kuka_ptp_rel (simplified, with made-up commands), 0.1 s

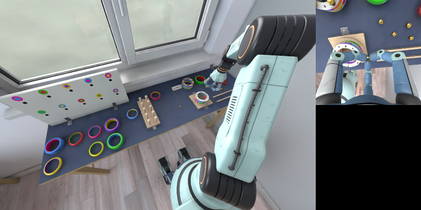R joints 44 30 90 10 52 78, 376 -369 86, 0 1 -100, -61 -80 -1, 7, tips 0 -12 131, 10 5 132, -10 5 132. Torso joints 183. Base. Camera 43 183 640, 51 -22 -83, -39 -92 0

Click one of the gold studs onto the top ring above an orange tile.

PTP_REL {A1 -0.10, A2 -1.61, A3 3.75, A4 0.19, A5 -1.98, A6 1.45}
GRIP(0.0)
